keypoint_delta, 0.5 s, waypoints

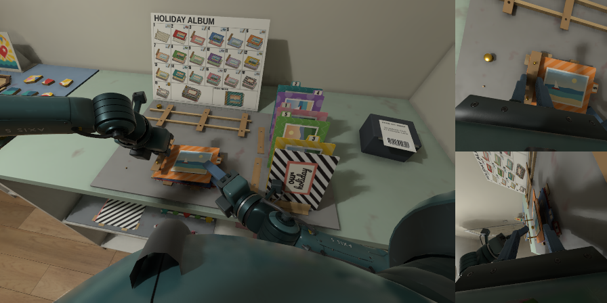R -37 405 286, -61 20 77, 25 97 -5, 48. L -179 406 358, 8 91 41, 98 0 -18, 20. Base. Head -14 49. Camera 470, 0 75 66, 100 0 0

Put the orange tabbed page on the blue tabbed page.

R511500495499500500499500500 L500500500481500504519500496 B500500500 E501499
